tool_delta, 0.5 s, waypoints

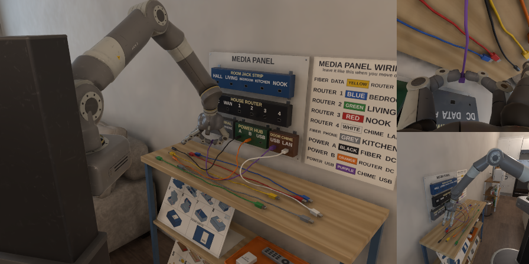R 48 510 1319, 4 94 35, -97 -5 24, 8, tips 0 -17 159, 30 126 155, 0 14 160, -30 108 171. Base. Camera 582, -1 33 95, 100 3 0

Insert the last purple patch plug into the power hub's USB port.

R547425426513500529492t500516489i500500500m500476484r500503498 B500500500
